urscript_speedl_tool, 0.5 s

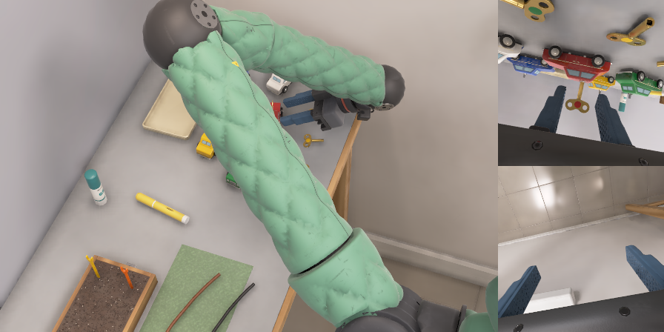R 478 1097 937, 0 100 0, -93 0 36, 110. L -2 1261 1041, -88 45 14, -15 0 -99, 39. Camera 2146, -5 81 58, 100 7 0

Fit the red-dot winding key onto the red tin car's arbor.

speedl(in_tool([0.001, 0.000, 0.000, 0.00, 0.00, 0.00]), a=5) # right
rq_move(0) # right
speedl(in_tool([-0.015, 0.001, -0.109, 0.00, 0.00, 0.01]), a=5) # left
rq_move(127) # left
